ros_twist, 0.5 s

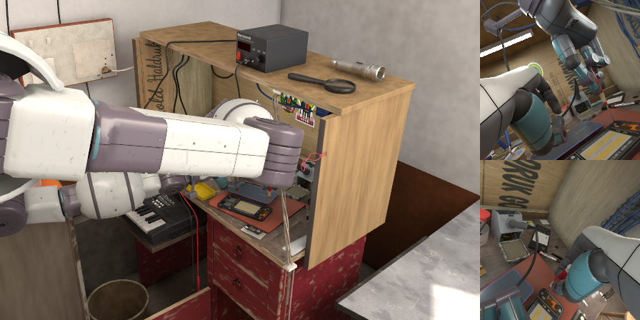R 796 0 860, 8 -3 -100, 62 -78 8, 0, tips 22 44 153, 25 70 155, 9 56 79. L 793 100 830, 71 -25 -65, -66 5 -75, 0, tips 24 -45 133, 27 -72 135, 9 -54 93. Base. Camera -74 -853 1592, 58 66 -47, 76 -65 3

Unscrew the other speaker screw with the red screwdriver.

right_twist: {linear: {x: 0.002, y: 0.004, z: -0.005}, angular: {x: 0.00, y: 0.00, z: 0.00}}
right_gripper: {position: 0.000}
right_thumb: {thumb_x: 0.000, thumb_y: 0.000, thumb_z: 0.000}
right_index: {index_x: 0.000, index_y: 0.000, index_z: 0.000}
right_middle: {middle_x: 0.000, middle_y: 0.000, middle_z: 0.000}
left_twist: {linear: {x: 0.000, y: 0.000, z: 0.000}, angular: {x: 0.00, y: 0.00, z: 0.00}}
left_gripper: {position: 0.000}
left_thumb: {thumb_x: 0.000, thumb_y: 0.000, thumb_z: 0.000}
left_index: {index_x: 0.000, index_y: 0.000, index_z: 0.000}
left_middle: {middle_x: 0.000, middle_y: 0.000, middle_z: 0.000}
cmd_vel: {linear: {x: 0.000, y: 0.000}, angular: {z: 0.000}}
